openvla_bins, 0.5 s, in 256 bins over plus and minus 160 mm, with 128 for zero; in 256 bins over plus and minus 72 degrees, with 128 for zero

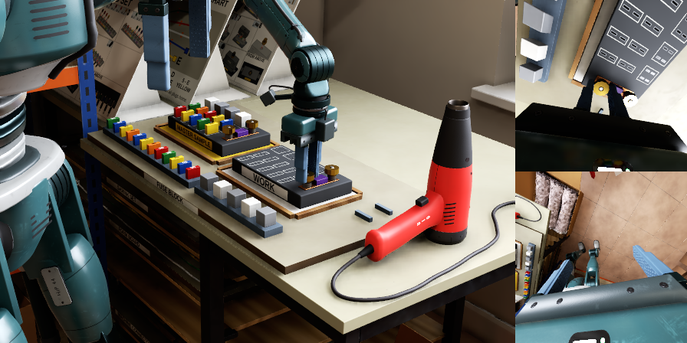R -78 -113 871, -1 92 40, -26 38 -89, 110. L 92 3 1589, -2 91 40, 65 -30 70, 26. Base. Camera 1491, 1 -92 -40

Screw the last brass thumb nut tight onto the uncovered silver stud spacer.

128 128 128 128 128 128 255 128 128 128 128 129 129 95 128 128 128
